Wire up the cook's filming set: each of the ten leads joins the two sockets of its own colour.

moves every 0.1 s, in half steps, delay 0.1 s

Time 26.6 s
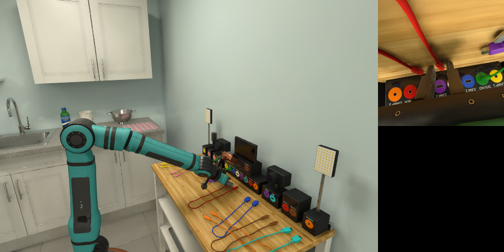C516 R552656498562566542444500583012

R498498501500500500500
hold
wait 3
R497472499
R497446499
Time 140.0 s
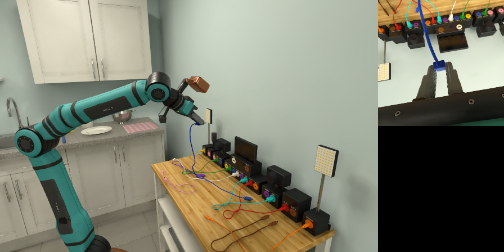C516 R510556456564566538448500586018

R434446547501514502500
R471504569500512500500
R505552580500510500500
R535592585
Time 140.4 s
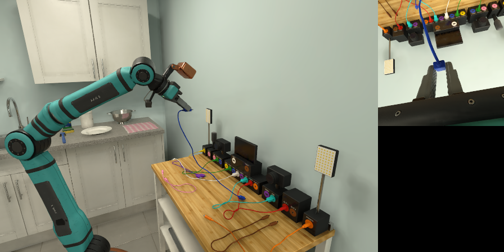C516 R498545463567567533455500589018

R552612584
R562622581
R564626578
R568630576
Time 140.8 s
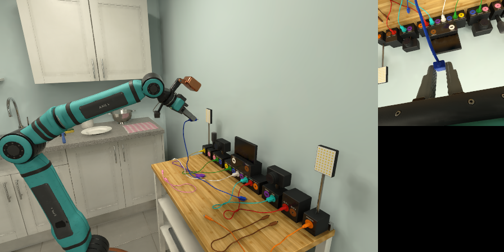C516 R506561476567567531458500591018

R569630573
R570632571
R572632570
R572632570
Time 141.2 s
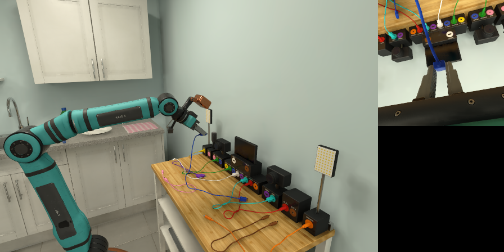C516 R518583489567567531458500591018

R573632569
R574632571
R575632568
R576636570
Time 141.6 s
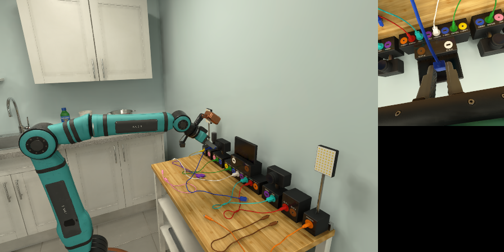C516 R530605500567567531458500591018

R575638568
R573640564
R570638557
R558622543
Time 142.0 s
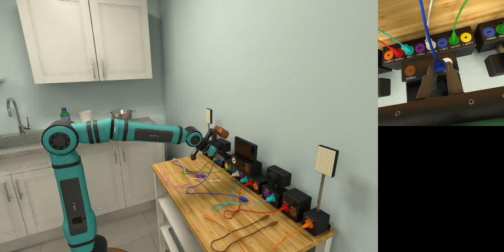C516 R543627511567567531457500590018

R546602531
R529570519
R518542509
R506520504
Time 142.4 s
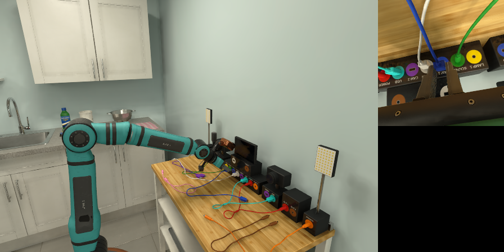C516 R552645516567567532457500590018

hold
hold
hold
R505498502
R512498506
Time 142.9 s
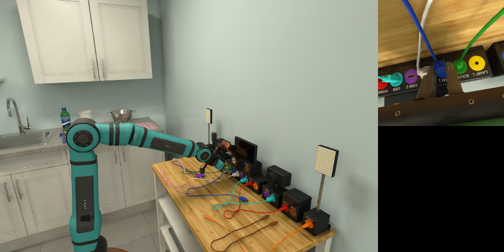C516 R553648517567567532457500590018

R517498507
R518498509501500497500
R518496509
R516494510
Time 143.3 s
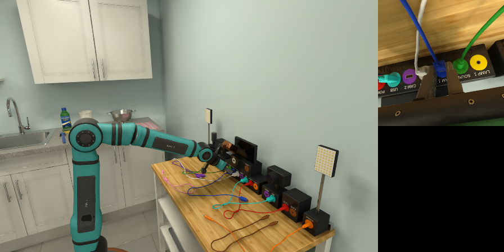C516 R556649518567567532457500590018

R518496509
R519496511
R518496509
hold
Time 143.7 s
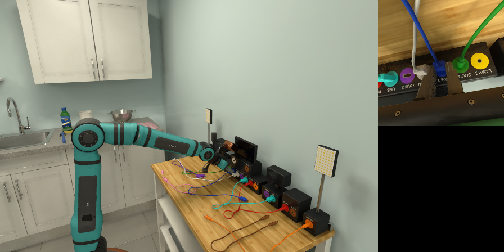C516 R558648519567567531457500590018

hold
R503496501
R497496499
R495496498
R495496498501500497500
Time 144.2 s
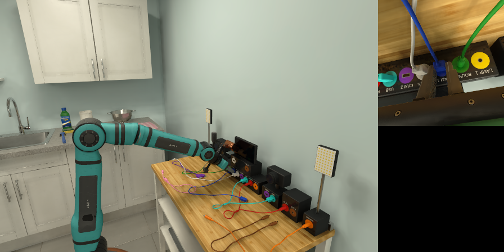C516 R558648519567567531458500591018

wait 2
R497496499
hold
R497496499500500500510
R500498500500500500508
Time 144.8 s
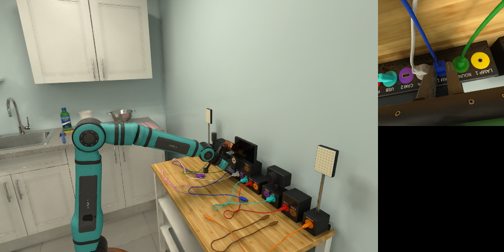C516 R558648519568566532458500591018

hold
hold
hold
hold
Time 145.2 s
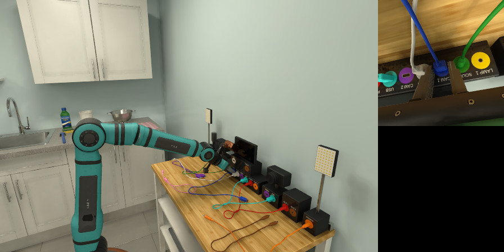C516 R559649519568566532458500591026

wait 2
R489482496498500505500
R480466492494500512500
R472448487491500518500
R464444486490504520497
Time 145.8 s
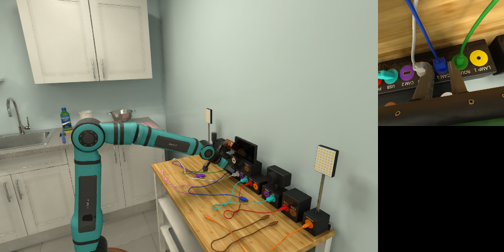C516 R557646518565569531458500591026

R456454492493514517500
R446468499496528511500
R435484507497542504500
R427492511498552501500
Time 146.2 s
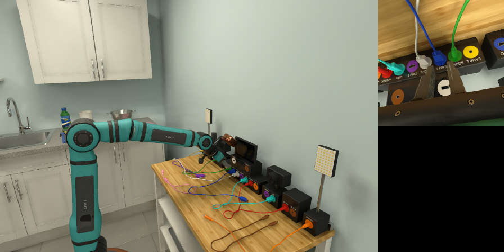C516 R550639518561576523466500594023

R420496514499560498500
R412498516501568497500
R406500517500572496500
R397508517498580492500
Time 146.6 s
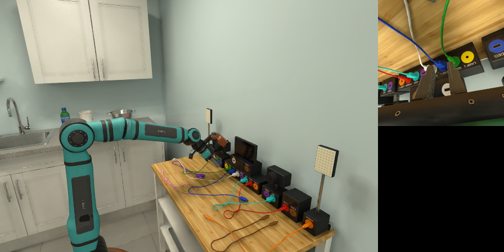C516 R537639520565576501498500600023

R389518518497584488500
R393532518495580485500
R410544517493566481500
R436544511491548482500
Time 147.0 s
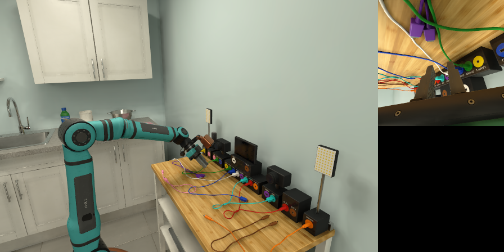C516 R520643524564571471541500591023

R463536507491526486500
R483522502
hold
R498502496500502500500
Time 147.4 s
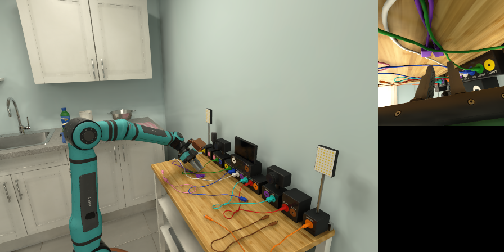C516 R514648525564565458555500583023

R499500498
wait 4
R499498498
R501500497
hold
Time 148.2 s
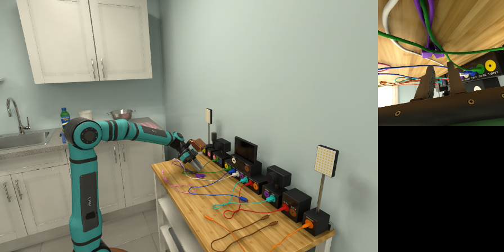C516 R514649525563565458556500583023

hold
hold
hold
R513498489
R528500480
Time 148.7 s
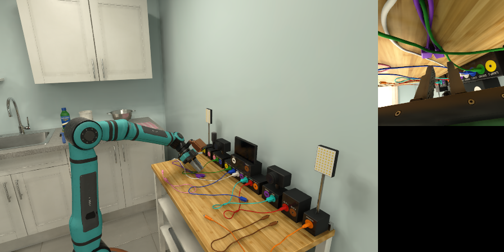C516 R515649525563565458556500583023

R542506471
R547512468
R540520472
R530524479499500498500
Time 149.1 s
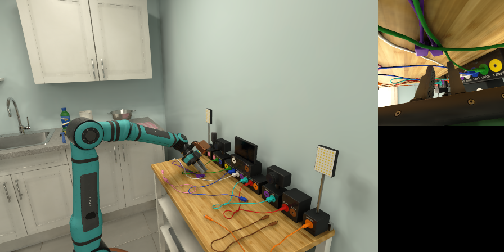C516 R521651521563565458556500583023

R517526485
R509524491
R504518494
R501512497
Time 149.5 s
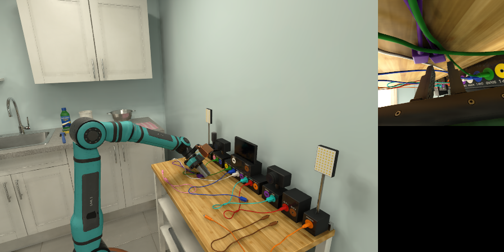C516 R524655519563565457556500583023

R495506503
R486502507
R476500514
R465500519
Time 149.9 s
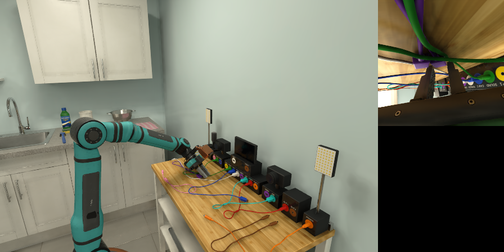C516 R524656519564564457556500583023

R462500523
R462500523
R472502516
R479502512
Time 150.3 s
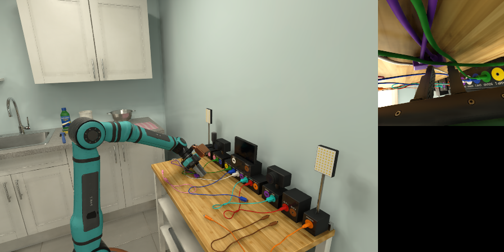C516 R518656522564564457556500583023

hold
hold
hold
hold
R477502511
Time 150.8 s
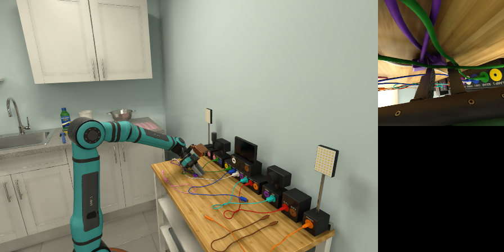C516 R517656524564564457556500583023

R458504523499498503500
R458504523
R470504517499498503486
hold
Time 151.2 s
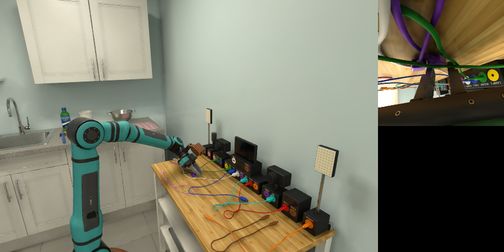C516 R513656526564564458555500583023

hold
hold
hold
hold
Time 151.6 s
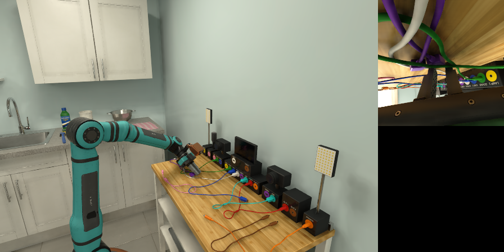C516 R512656527564564458555500583016

R497502499502500504500
R497484499505500511500
R499460498512500521500
R505428496518498529500
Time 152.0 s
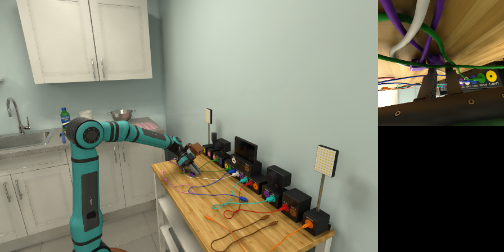C516 R511656527563565458555500583016

R516410488522492536495
R545418474517474532492
R576440459512456521500
R568466462506460508500
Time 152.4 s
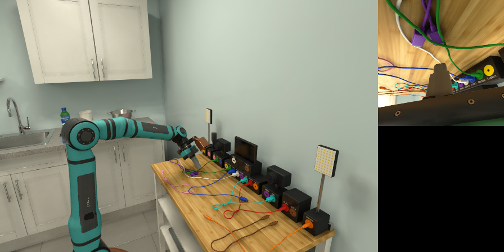C516 R514644526552579468551501586000

R543484475503474501500
hold
hold
hold
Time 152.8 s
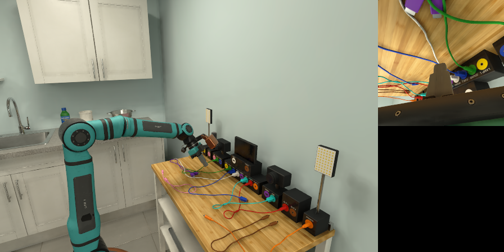C516 R523640521553582480535500594000

hold
R499496498500500500529
R497494499500502500500
R491492500499508498500
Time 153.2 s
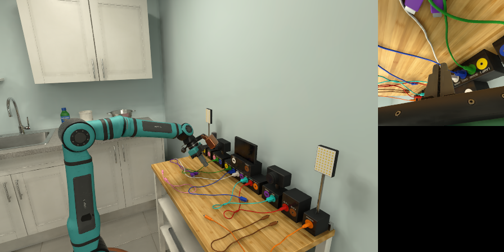C516 R523640521553582480535500594012

R478490506497522495500
R455492513493548486500
R432496520488576479500
R413510527482596476500
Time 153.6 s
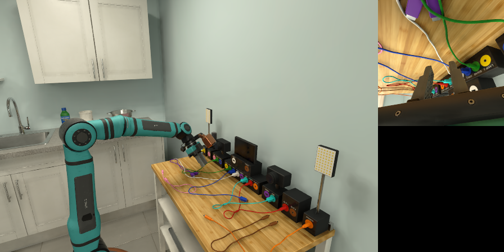C516 R519639522553580470549500587029

R406524530477604476500
R415540526477592480500
R433548521480572485500
R458542509486544494500
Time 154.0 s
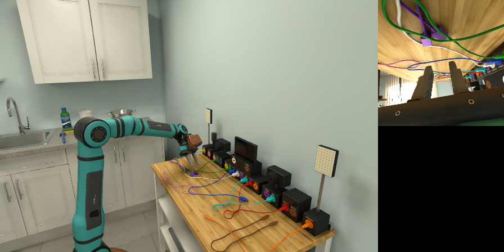C516 R505643527537569437586499550029

R478532504
R490516498496510502500
hold
R499502498
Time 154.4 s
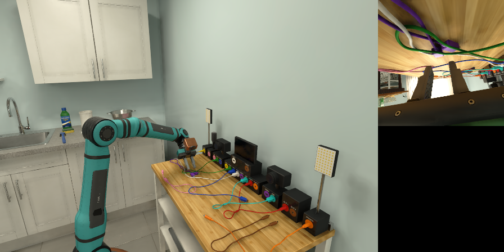C516 R501648528529565429593500538029

hold
hold
hold
R503498488500498500494
R508500476
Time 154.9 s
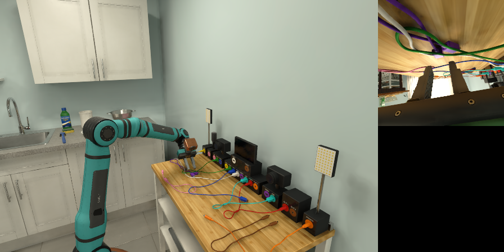C516 R501649528528565429593500537029

R512504465500496500500
R512510465
R509518473
R505524482502498499500
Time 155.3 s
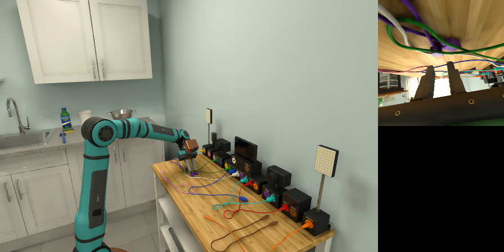C516 R503650524529565430592500538023

R504526489
R501524493
R501516497
R499510498500500500508
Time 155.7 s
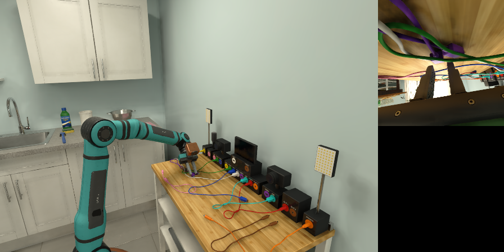C516 R504654522530565430592500539023

R503504501
R505500502500500500506
R507498505
R507498505
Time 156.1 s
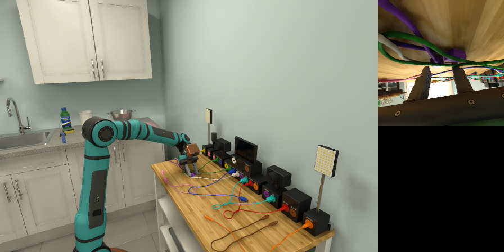C516 R504655522530565430592500539037

R503498505
R498498505500500500491
R494500505
R487500506500500500494
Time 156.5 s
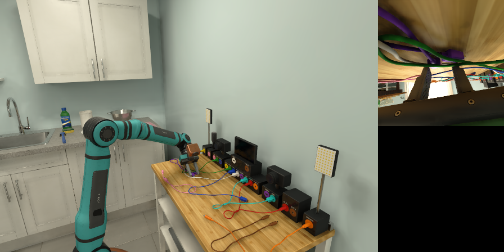C516 R505655523530565430592500539031

R484500508
R482502509
R486502509
R490504507
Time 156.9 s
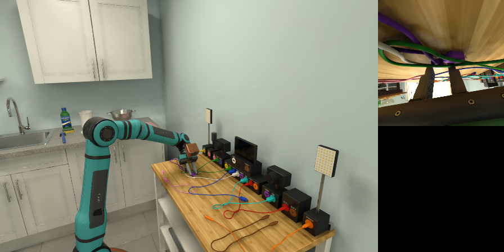C516 R503655524530565430592500539025

R495504504
hold
hold
R498502501501498502496
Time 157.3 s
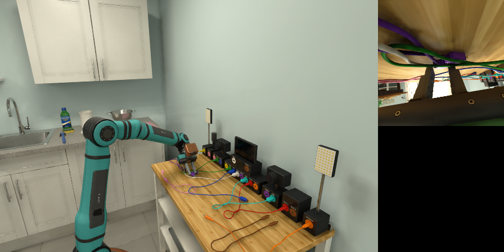C516 R502656525530564430592499539025

hold
R498500501
R498498501501500502488
hold
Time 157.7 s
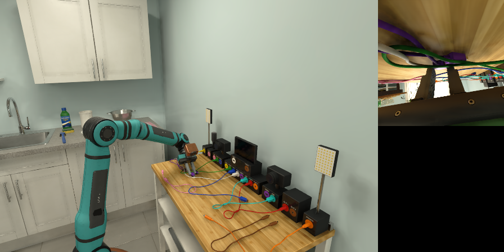C516 R502656525530565430592499539018

R499498498
hold
hold
R499486494
R503470488
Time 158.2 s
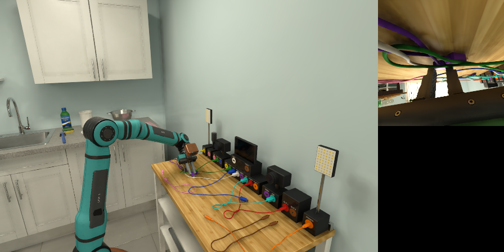C516 R502656525530565430592500539018

R508454467500498500500
R512444443
R519446415500496500500
R523452396
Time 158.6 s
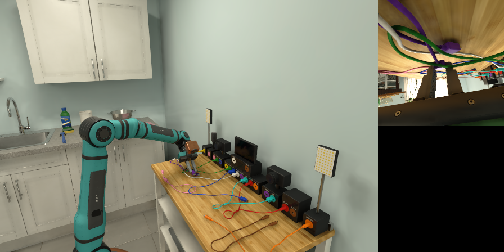C516 R504649520530565430592500540018

R527458385500494500500
R527462380499494498500
R530466379499490498500
R536468381499486498500
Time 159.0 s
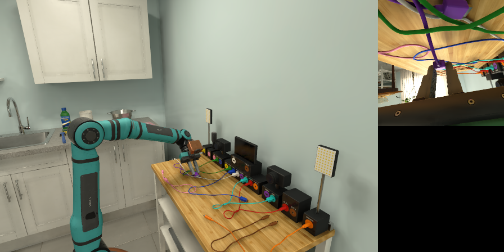C516 R507643502532565431591500543018

R538472382500484500500
R541472382499482498500
R541474382499480498500
R544474383499478498500
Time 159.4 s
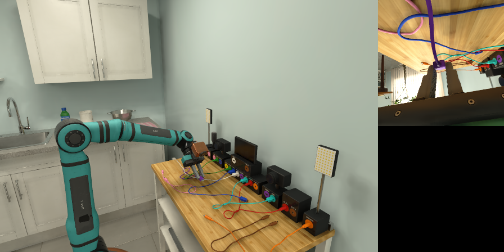C516 R513639482538565434587500550018

R548476383499470498500
R553480385499460498500
R557482388499452498500
R559484392499446498500
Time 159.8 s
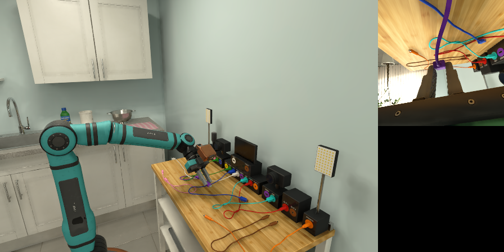C516 R521635464548565442577500564018

R556486400499448498500
R549486412499452498500
R536490436501464497500
R523490460501478497500
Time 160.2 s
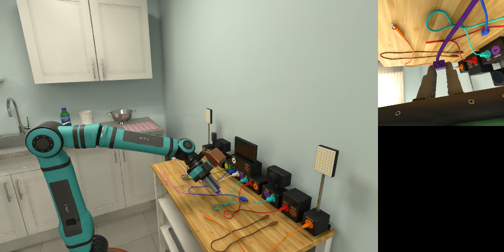C516 R530634447562565457556501583018

R511494481
R503496492500496500500
R499498498
hold
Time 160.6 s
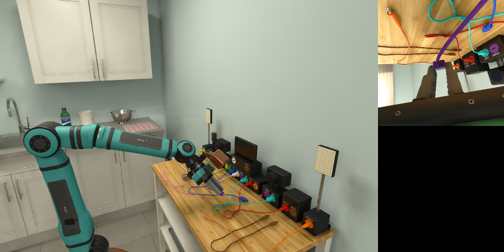C516 R532633444566565462550500587018

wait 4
R498498501
hold
hold
R498484501503500505500
R498472501505498511500
R501458506510496515500
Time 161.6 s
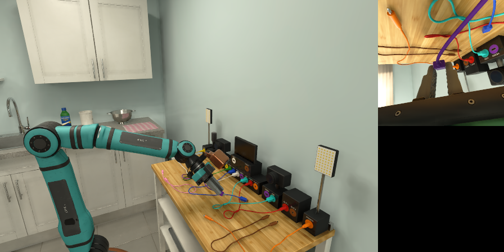C516 R532633444565566462550500587018

R507456519511490517500
R520472550506474513500
R535494585503456505500
R549516619498440496500
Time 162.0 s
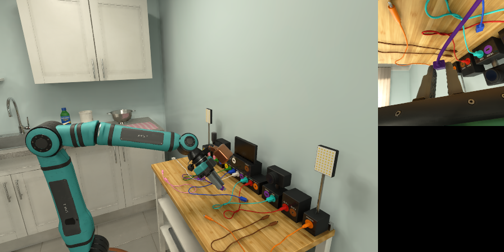C516 R533627447561573469545500589018

R555526638499430489500
R559532649500424487500
R559536649500424487500
R555534642503428488500
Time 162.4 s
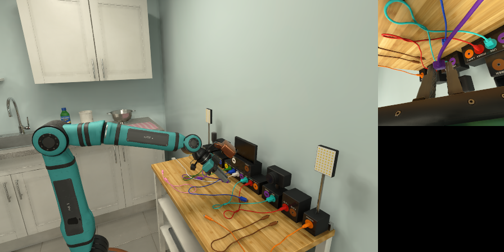C516 R542631467570571491512501599018

R552534630503434488500
R548532612505444487500
R544536596507454483500
R544540581509462482500
